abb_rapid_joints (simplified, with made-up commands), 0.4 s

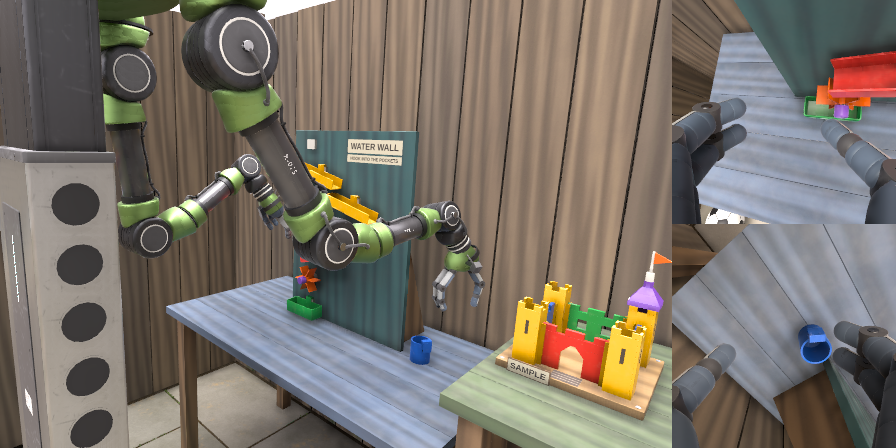R joints 10 26 75 -15 -63 -157, 676 -350 201, 0 -1 -100, -86 51 0, 78, tips 0 -48 146, 12 47 147, -12 47 146. L joints 2 0 123 25 -94 81, 558 229 310, 57 27 -78, 5 -95 -30, 59, tips 0 39 145, 12 -38 147, -12 -38 147. Torso joints 580. Base. Camera -308 -829 588, 72 67 -18, 69 -72 4
T_ROB_R: MoveAbsJ [9.7,25.8,74.6,-15.2,-62.9,-156.9], v10, fine, tool0;
T_ROB_R: g_MoveTo 78.0;
T_ROB_R: Set_thumb [0.0,-48.0,145.7];
T_ROB_R: Set_index [11.5,47.1,146.7];
T_ROB_R: Set_middle [-11.5,47.0,146.5];
T_ROB_L: MoveAbsJ [2.4,0.5,123.4,25.0,-93.8,81.1], v10, fine, tool0;
T_ROB_L: g_MoveTo 59.4;
T_ROB_L: Set_thumb [0.0,38.7,145.2];
T_ROB_L: Set_index [11.5,-37.9,146.7];
T_ROB_L: Set_middle [-11.5,-37.7,146.6];
Set_torso [580.0];
Set_base [0.0,0.0,0.0];

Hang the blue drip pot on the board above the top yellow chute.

T_ROB_R: MoveAbsJ [3.8,22.2,72.2,-25.0,-54.5,-148.4], v150, fine, tool0;
T_ROB_R: g_MoveTo 78.7;
T_ROB_R: Set_thumb [0.0,-48.3,145.7];
T_ROB_R: Set_index [11.5,47.4,146.7];
T_ROB_R: Set_middle [-11.5,47.2,147.0];
T_ROB_L: MoveAbsJ [2.5,0.5,123.3,25.0,-93.8,81.0], v10, fine, tool0;
T_ROB_L: g_MoveTo 59.7;
T_ROB_L: Set_thumb [0.0,38.8,145.0];
T_ROB_L: Set_index [11.5,-37.5,146.5];
T_ROB_L: Set_middle [-11.5,-37.7,146.5];
Set_base [0.1,0.0,0.0];
